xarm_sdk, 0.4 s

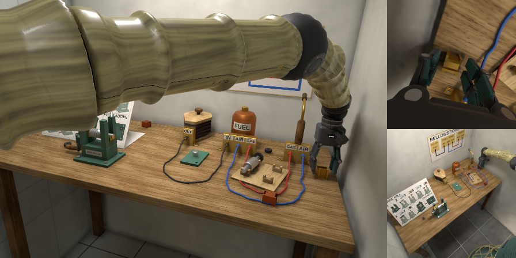R 887 -731 42, 0 -1 -100, -5 100 -1, 54. Base. Camera -70 -508 474, 91 23 -34, 26 -97 3
arm.set_servo_cartesian([887.3, -731.2, 41.6, -179.6, -0.2, -177.1])
arm.set_gripper_position(410)
base.move(0.0, 0.0, 0.0)

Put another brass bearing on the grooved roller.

arm.set_servo_cartesian([886.7, -732.0, 38.8, -179.6, -0.1, -177.1])
arm.set_gripper_position(160)
